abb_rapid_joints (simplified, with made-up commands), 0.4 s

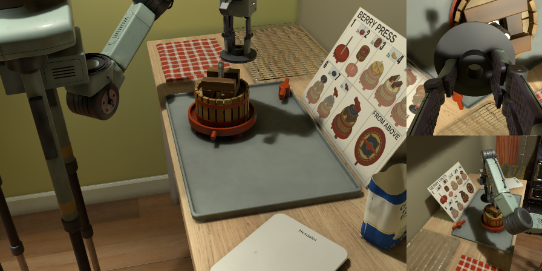R joints -48 120 59 93 -124 -114 -105, 634 -57 256, 0 0 -100, -70 71 -1, 39. Torso joints 602. Base. Camera 246 -1202 772, 20 81 -56, 96 -26 -4
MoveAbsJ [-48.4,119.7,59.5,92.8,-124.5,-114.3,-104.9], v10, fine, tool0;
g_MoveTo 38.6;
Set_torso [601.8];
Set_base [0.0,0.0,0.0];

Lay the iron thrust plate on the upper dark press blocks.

MoveAbsJ [-54.4,118.9,54.3,101.3,-129.1,-113.9,-109.6], v150, fine, tool0;
g_MoveTo 28.3;
Set_base [-0.2,0.0,0.0];
